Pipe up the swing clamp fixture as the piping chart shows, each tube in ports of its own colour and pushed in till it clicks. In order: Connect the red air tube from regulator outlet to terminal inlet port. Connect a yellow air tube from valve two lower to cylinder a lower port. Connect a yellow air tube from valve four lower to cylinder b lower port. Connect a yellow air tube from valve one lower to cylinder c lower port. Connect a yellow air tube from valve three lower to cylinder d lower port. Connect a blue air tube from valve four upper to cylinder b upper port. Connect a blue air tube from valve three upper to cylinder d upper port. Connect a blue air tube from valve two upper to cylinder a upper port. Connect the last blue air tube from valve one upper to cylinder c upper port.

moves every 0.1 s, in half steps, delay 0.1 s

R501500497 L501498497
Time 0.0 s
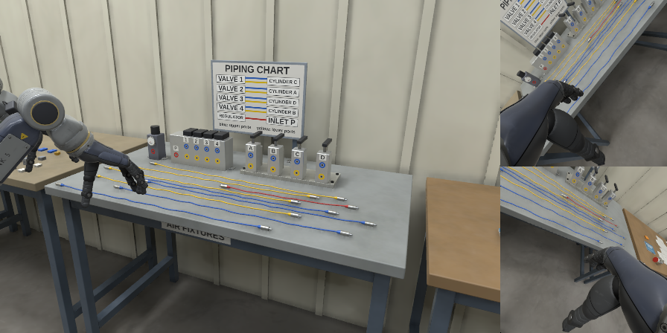C519 R424582434500600500570500572096t515488623i521606624m504606625r487607622l472604602e363586385 L367580483500600500430500428096t515512623i521394624m504394625r487393622l472396602e284573472

Lm500502500
Li498500500m500519499r500511501l500502501
R498498496 Li496500500m500544485r500542494l502524507
Li495500500m501555462r502563467l506554496
Lm502540457r503550448l507560468
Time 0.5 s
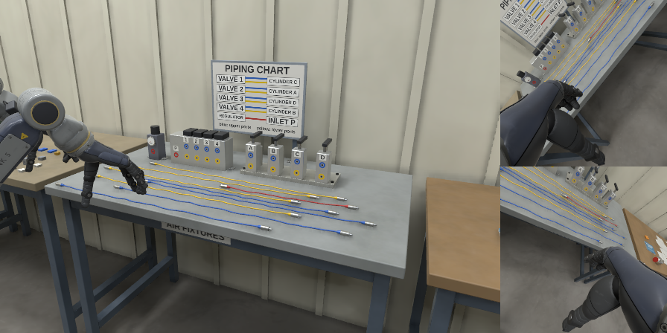C519 R424582434500600500570500572096t515488623i521606624m504606625r487607622l472604602e363586385 L367580483500600500430500428080t515512623i517394624m504440608r488439613l474424609e284573472

Li498500500m502517470l505537455
R501500497 Ll501511465
Lm500501494l500500486
Lm500500495r500499495l500499494
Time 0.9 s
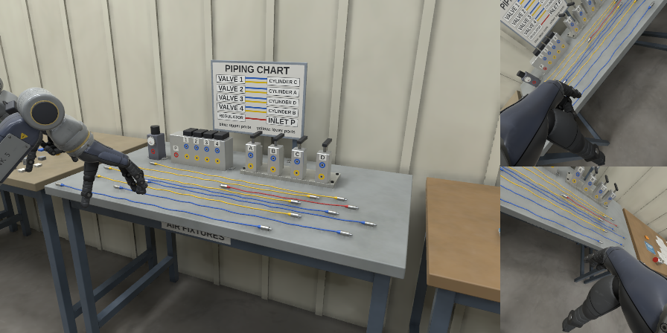C519 R424582434500600500570500572096t515488623i521606624m504606625r487607622l472604602e363586385 L367580483500600500430500428071t515512623i515395624m506457578r490461570l478462563e284573472

Rm500498500
Ri498500500m500481499r500489501l500498501 Lr500500498
Ri496500500m500456485r500458494l502476507 Lr500500499
Ri495500500m502445462r502437467l506446496
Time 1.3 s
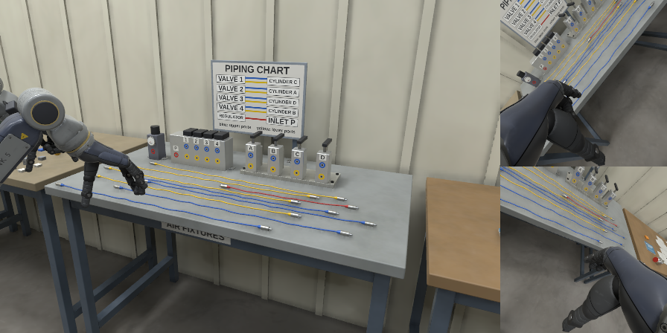C519 R424582434500600500570500572091t515488623i519605624m504583622r487589622l472597606e363586385 L367580483500600500430500428072t515512623i515394624m506457574r490460567l479461560e284573472

Rm502460457r503450448l507440468
Ri498500500m502483470l505463455
Rl501489465
Rm500499494l500500486
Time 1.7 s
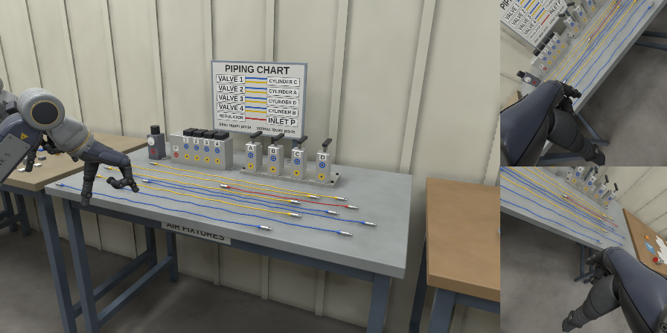C519 R424582434500600500570500572071t515488623i515605624m506543579r490539571l479538566e363586385 L367580483500600500430500428072t515512623i515394624m506457574r490460566l479461560e284573472

Rm500500495r500501495l500501494
B502500501
Rr500500498 B507499504
Rr500500499 B514498508
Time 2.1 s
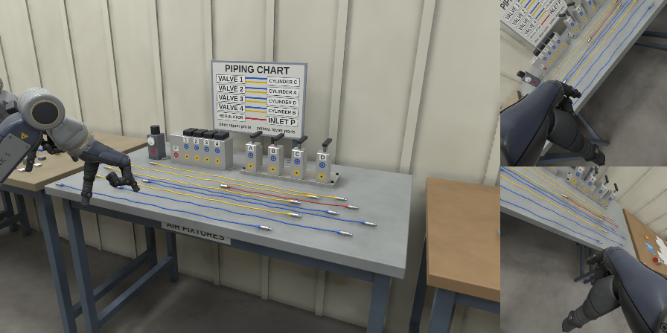C519 R424582435500600500569500572072t515488623i515605624m506543574r490540567l479539560e364586386 L367580483500600500431500428072t515512623i515394624m506457574r490460566l479461560e285573473

B522496512
B529495516
B535495520
L502500499 B541495523
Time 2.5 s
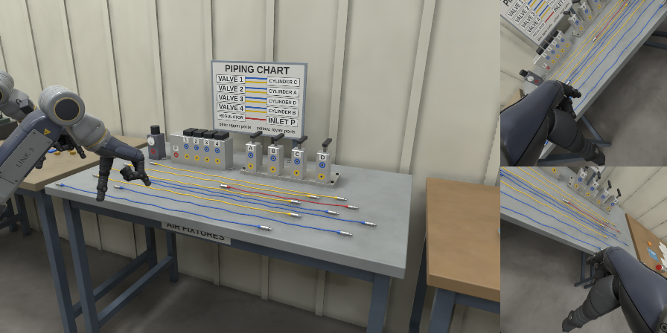C519 R431582446500600500566500575072t515488623i515605624m506543574r490540566l479539560e373586395 L372580492500600500434500425072t515512623i515394624m506457574r490460566l479461560e290573477

B546494526
B550493529
B554493531
B557493532
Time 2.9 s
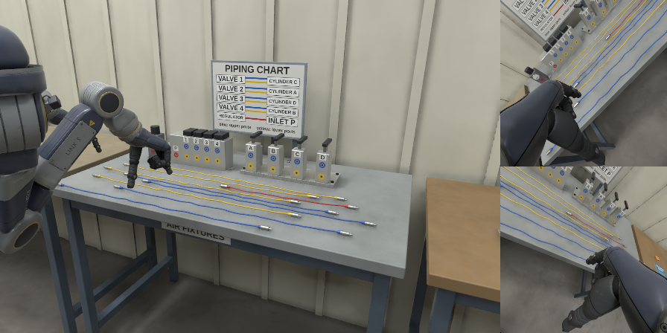C519 R441582468500600500559500581072t515488623i515606624m506543574r490540566l479539560e387586412 L378580508500600500441500419072t515512623i515394624m506457574r490460566l479461560e297573486

B559492533
B560492535
B560492535
B560492534
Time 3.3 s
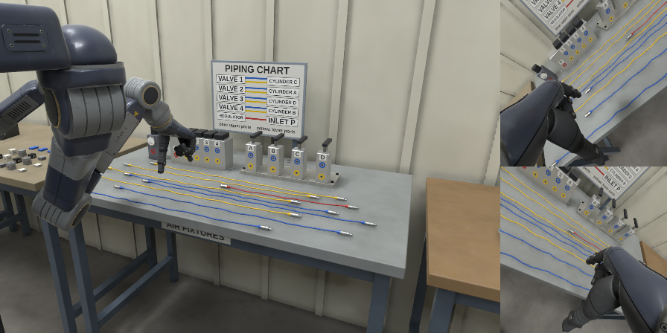C519 R451582496500600500550500586072t515488623i515606624m506543574r490540566l479539560e403586433 L384580529500600500450500414072t515512623i515394624m506457574r490460566l479461560e306573498

B559493533
B556493532
B553493530
B549493528
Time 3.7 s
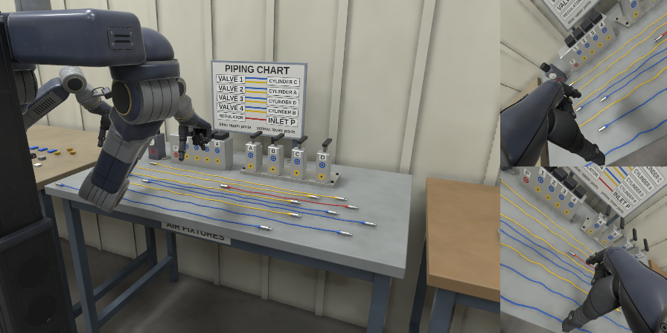C519 R458582522500600500542500591072t515488623i515606624m506543574r490540566l479539560e416586455 L388580549500600500458500409072t515512623i515394624m506457574r490460566l479461560e313573511

B545494526
B539494523
B533495519
B527496515
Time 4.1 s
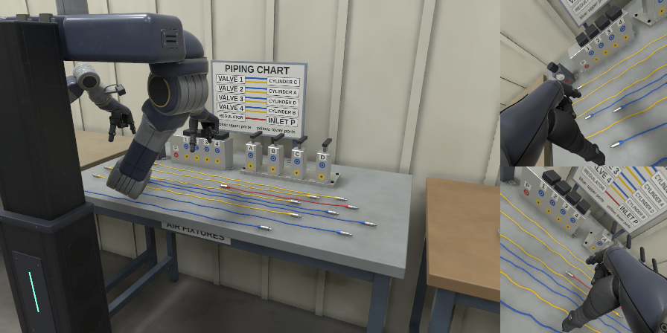C519 R461582541500600500535500594072t515488623i515606624m506543574r490540566l479539560e424586472 L389580563500600500465500406072t515512623i515394624m506457574r490460566l479461560e317573519

B520497511
B513498507
B506499503
hold
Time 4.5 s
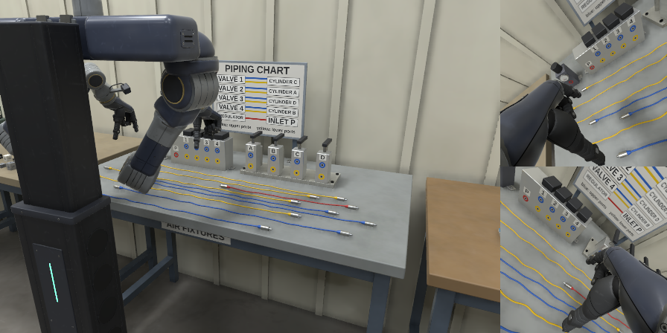C519 R462582548500600500533500594072t515488623i515606624m506543574r490540566l479539560e426586478 L389580568500600500467500406072t515512623i515394624m506457574r490460566l479461560e318573523

hold
R513504496499498498500t500506502i500494502 L510502498501502502500t500494502i500506502
R530510497498496496500t500512501i500489501 L521510499503502505500t500488502i500511502
R550516494497496495500i500488501 L538518500504504509500t500489501i500512501
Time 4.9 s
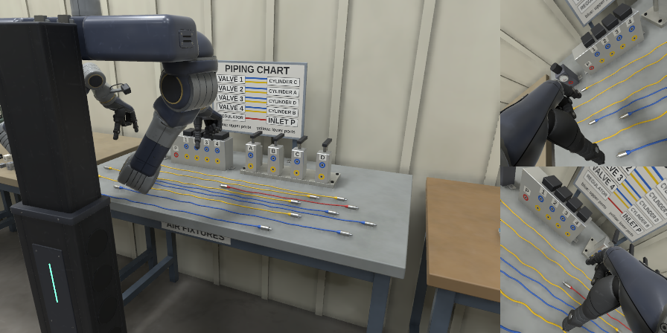C519 R464583547502600499531500595063t515494625i515599626m506543574r490540566l479539560e428586478 L391581567498600501466500406063t515507625i515401626m506457574r490460566l479461560e320573525

R566522491498494492500t500510499i500489496 L552522497507506510500t500490499i500511497
R582528485498490490500t500509495i500488488 L561526493508508512500t500492495i500510491
R592528483497490488500t500512488i500487483e536516511 L566530491509508514500t500490489i501513482
R591526481497490488500t501512484i501490487e533512513 L566528491509508514500t501488483i501511485
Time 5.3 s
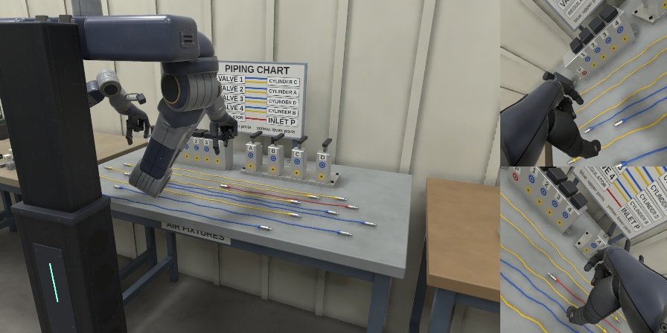C519 R481589545509600497525501597038t515509619i516581614m506543574r490540566l479539560e435590480 L403587567490599506461501408040t516492620i516418616m506457574r490460566l479461560e328572535

R584524480498492490500t501509487i501490494e534510510 L562524490507508510500t501490487i501510492
R576518479500494491500t501512493i501490499e531510510 L557520489506506508500t501488492i501510498
R571514477500496491500i501495500e528508511 L551516487503504507500t500490498i500505500
R568514476498496492500i501495499e527504514 L551514487503504507500t501490499i501505500
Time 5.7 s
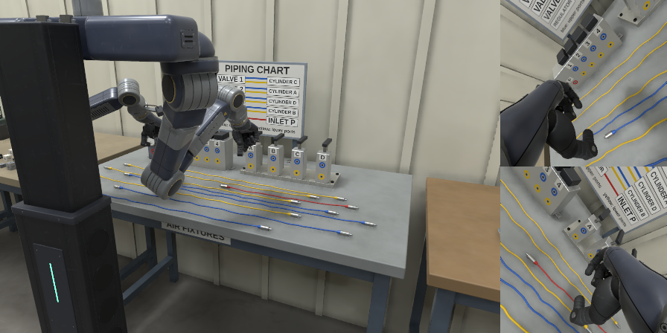C519 R499594541516599496520501598019t517523607i517569608m506543574r490540566l479539560e442592483 L416592565483598511457502410019t517478607i517431607m506457574r490460566l479461560e340572544

R567514479499496494500t500499500 L549514488505504506500t499501499i500502499
R567514479499496494500t500503498i501491496m500500498r500501498l500500498 L549514488505504506500t500497498i501508497m500500498r500500498l500500498
R567514477498496492500t500502500i500499500m500501500r500501500l501500500 L549514488503504505500t501500500i500502500m500499500r499500500l501500500e552494522
R567514477498496492500t501503500m500500501 L549514488503504505500t501498500m500500501r500500501e553492519
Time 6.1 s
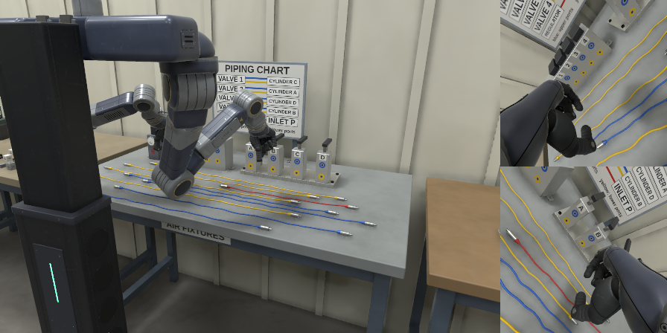C519 R514597536521598495517501599012t517526606i518563606m506543573r490541565l479539559e448593486 L426595563478597514454502411012t517474606i518436606m506457573r490460565l479461559e353571549

R567514477499496494500t500503499i500498500m500500501r500499500l501500500 L549514488505506506500t500498500i500502501m500500501r500500501l500500501e553494514
R569514478499496494500t501510496i502490496m500500497r500500497l500500498 L551514487505506506500t500491497i501509496m500500498r500500498l500500498e556496511
R571514477498496492500t500502500i500498500m500500499r500499500l499500500 L554516488505504506500t500499500i500499500m500500501r500500499l499500500e560494509
R577516475499496489500t500498502i499505502m500500501r500500501l500500501 L557518489506504508500m500500501r500500501l500500501
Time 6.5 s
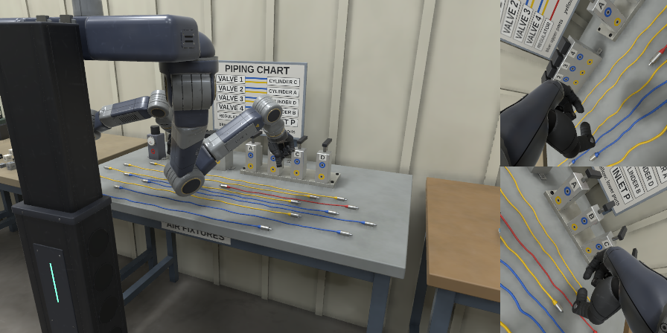C519 R530600532526596495514502599004t518533604i519559605m506544572r490540564l479539558e456592490 L438599561474595518451503413005t517468604i518440605m506457573r490460565l478461558e366569551

R582518472498494487500 L560520487504506509500t500504502r500500501
R589522469500494487500e544496517 L566522486504508509500l501500500
R593524467499494485500e546494518 L571524486507508510500
R595526466499494483500e551492513 L574526487508508512500
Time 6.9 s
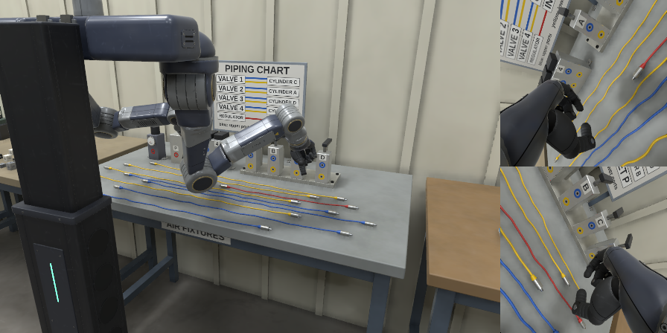C519 R550605525536593495510501600011t517528606i517566608m506543574r490540566l479539560e466591494 L452604558467591524446502416012t517472606i518434607m506457574r490460566l479461560e382568551

R595526466500494482500e553492508 L574528487508508512500
R594528469499494480500e550494503 L573532490508508512500
R590532470500494478500e547496497 L570536493509510514500
R578532474500492478500 L564534499509510514500
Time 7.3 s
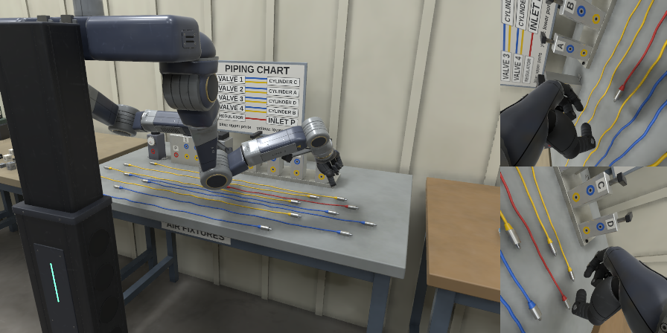C519 R572612519548587497505501600011t517528606i517566608m506543574r490540566l479539560e477589495 L469611557459586531441501419012t517472606i518434607m506457574r490460566l479461559e400565546

R565530478500492478500 L552532502509510514500
R544522486500494482500 L536524501507508510500
R524514491501496488500 L521516501505506506500
R509506496501498493500 L508508503
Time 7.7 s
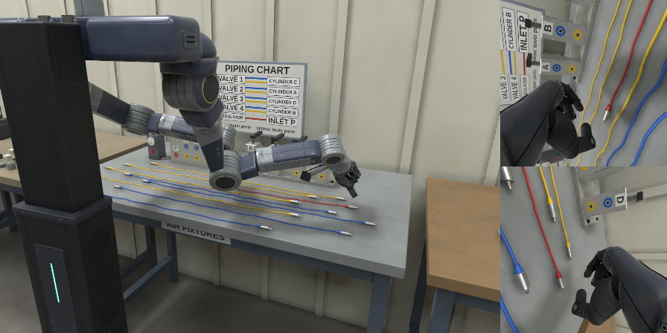C519 R583617515559581500500500600011t517528606i517566608m506543574r490540566l479539560e482590493 L478617557454580538436500423012t517472606i518434607m506457574r490460566l479461559e410563540

L500502500502502499500
hold
hold
hold
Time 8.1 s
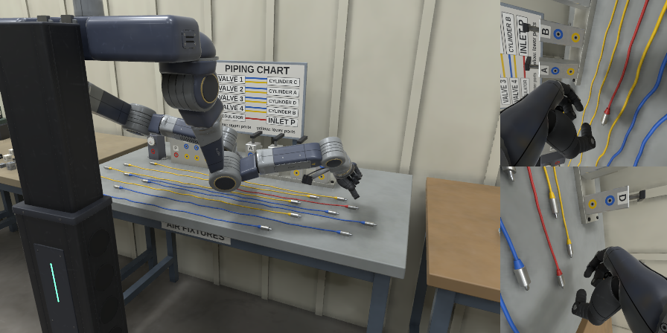C519 R584618515560580500500500600011t517528606i517566608m506543574r490540566l479539560e482590492 L478617558454580539436500424012t517472606i518434607m506457574r490460566l479461559e410563540

hold
hold
R496496500 L496498500
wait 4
Re500488518
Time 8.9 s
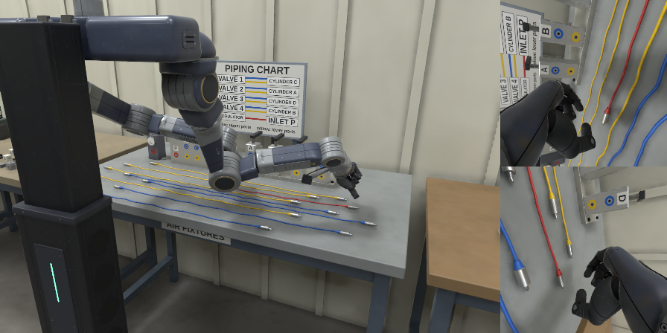C519 R583617515560580500500500600011t517528606i517566608m506543574r490540566l479539560e482590492 L478617558454580539436500423012t517472606i518434607m506457574r490460566l479461559e409563540

R499496498e499480531
Re501480530
R497498499
hold
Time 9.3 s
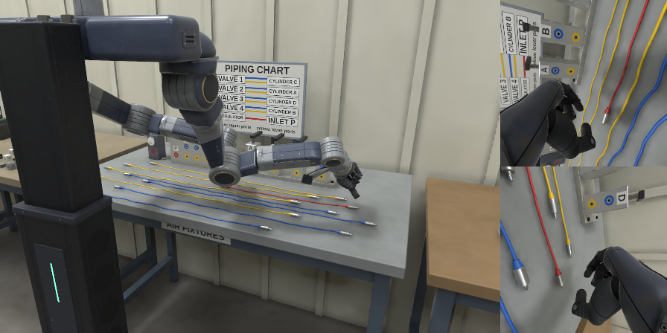C519 R584617515560580500500500600011t517528606i517566608m506543574r490540566l479539560e482587497 L478617558454580539436500423012t517472606i518434607m506457574r490460566l479461559e409563540

hold
R496512502500500491500t500498500i500501500 L496510500505498506500t500501500i500499500
R495528504501502484500 L495526503510498513500
R496542506500502476500e457524474 L493542503513498518500
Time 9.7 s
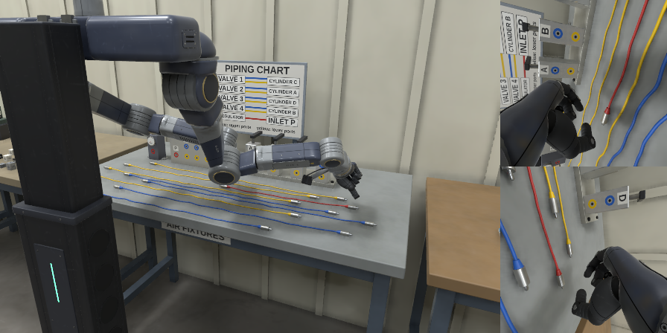C519 R584619516563578500500500600013t517527606i517567608m506543574r490540566l479539560e479589495 L477619558451577541436500423012t518473606i518434607m506457574r490460566l479461559e412564538

R496548506500502471500 L493548503517496521500
R496542502500502478500 L495542503515496517500
R496532497500502487500 L496530500509500509500
R497518499501500493500 L497518499504500503500
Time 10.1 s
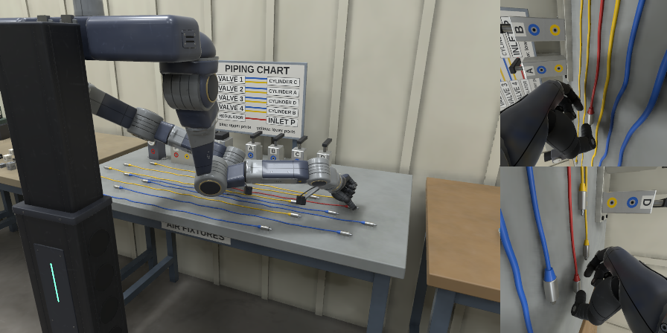C519 R584628517575566499502500600014t517527606i517567608m506543574r490540566l479539560e471594488 L476628559440565547438500421013t518473606i518433607m506457574r490460566l479461559e418566529

R496510500 L497510499
L497506499500500500500
hold
hold
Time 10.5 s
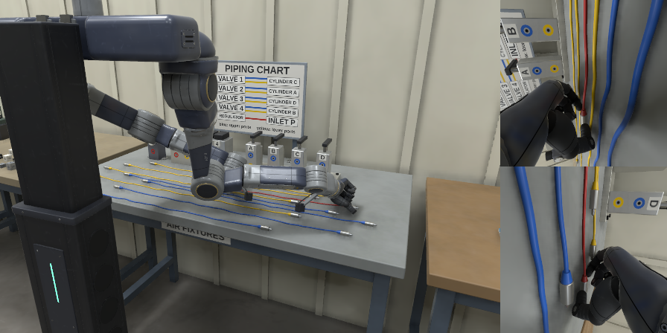C519 R584630517577564499502499600014t516527606i517567607m506543574r490540566l479539560e471594487 L476630559440564548438500421013t516473606i518433607m506457574r490460566l479461559e419566527

Rt501504501i500496501 Lt502497501i500504501
Lt502496501
Rt501504500i500495500 Li500505500
Rt501503500i501494500 Li501506500
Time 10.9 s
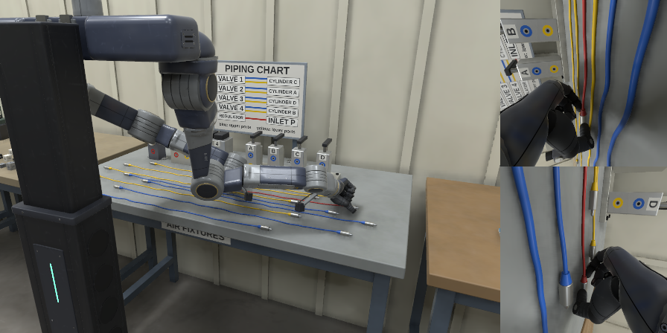C519 R584630517577564499502499600009t516530607i517565608m506543574r490540566l479539560e471594487 L476630559440564547438500422009t515471606i518437608m506457574r490460566l479461559e419566527

R499506498498500501500 Lt502497500
Rt501502500i501494500 Lt502497500i501505500
Rt501502500i501494500 Lt502497500i500505500
Rt501502500 Lt502496500i500505500
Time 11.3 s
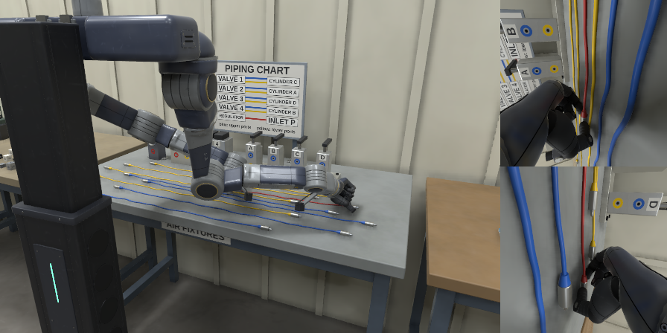C519 R584630517577564499502499600005t517533606i518561608m506543574r490540566l479539560e471594487 L476629559440564548438500422004t515468606i518443608m506457574r490460566l479461559e419566527

Rt501503500i501494500 Lt502498499i500503498
Rt500499500i500498499 Lt502493497i501507496m500500497r500499498l500500498
Rt501502498i501496497m500500499r500500499l500500499 Lt503490495i502510494r500500497
Rt501506496i502493495m500500497r500500497l500500497 Lm500500497r500500497l501500497
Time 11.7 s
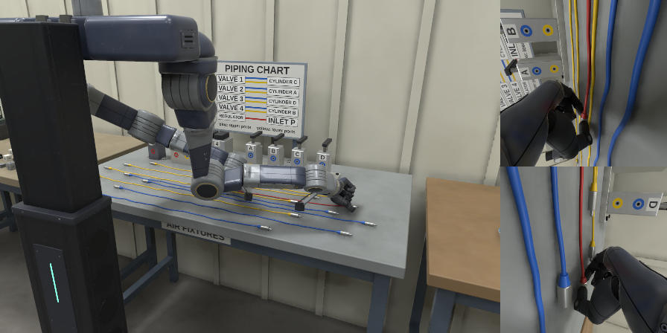C519 R584630517577564499502499600003t517533606i518559608m506543574r490540566l479539559e471594487 L476630559440564548438500422002t515467606i518443608m506456572r490460564l479461558e419566527

Rt502508496i502491496 Lt503490495m500500497r500500497
R496500497m500500497r500500497l501500497 L498498501m500500497r500500497l501499497
R496494497m500500497r500500497l501501498 L498492501m500500497r500500497
R495480498t501509496i501491497m500500497l501501498 L501478497
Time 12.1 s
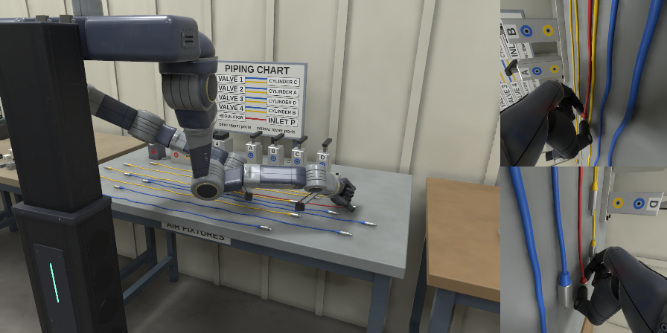C519 R584630517576565499502500600002t518534606i519558607m506543570r490540562l479539556e471594487 L476629559440564547438500422002t516467607i518444608m507456568r490460561l479460555e419566528

R491466500t501508496i501493497m500500497r500500497l500500498 L504466494t502493496i502508496m500500497r500499497l500500498e503482512
R487462502t500505497i500496498m500500497l500500498 L504462494t501495498i501506498m500500497l500500498
R488466499t501504498i500497499m500500497r500500497l500500498e494494512 L502468495t501495497m500500497
R491478500m500500497r499501498l500501498 L503480496m500499498r499499499l500499499
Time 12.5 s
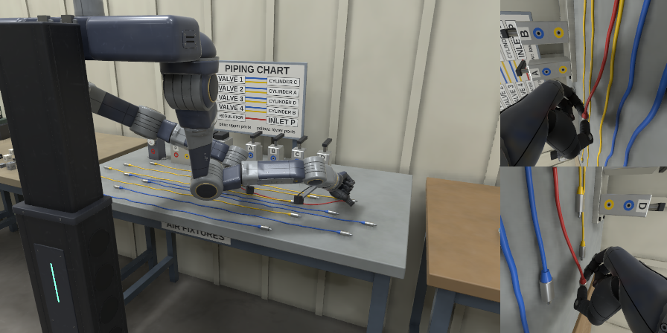C519 R582623517576565499502500600002t517534606i519558608m506544566r491540559l479540553e469594488 L478622558440564548438500422002t517467607i519444609m507456565r490459558l479460552e419563530

Rm500501498
Rr500501499l500501499
Lr500499499
Rr500502499
hold
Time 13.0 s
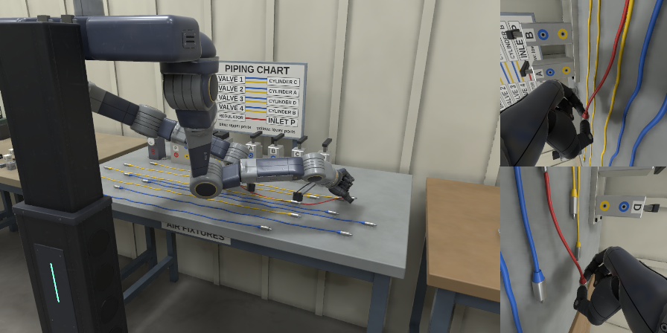C519 R582622517576565499502500600002t518534606i519558608m506544564r490542557l478541552e469594489 L478621558440564547438500422002t517467607i518444609m507455564r490458557l479459552e420562530

R490496494 L494496496
R481492487502498499500 L491494495500502500500
R465484488503494496500 L483486497503508501500
R450478493506492495500 L473480499504512503500
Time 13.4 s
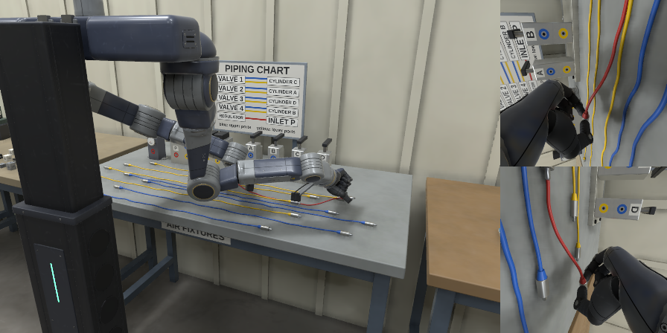C519 R578620516577564501500499600002t518534606i519558608m506544564r490543557l478541551e466596484 L477620558441564550436500423002t517467607i518444609m507455564r490458557l479459552e418563533

R440474504509490496500e461520437 L467476505504514505500
R439474511509488496500t500505497e470520414 L465474510504516505500
R445472515506488495500i501495498l500501500e496522362 L466474512506516504500
R452474516506488495500t501507496i501494497m500501499e528514331 L469478510506514504500
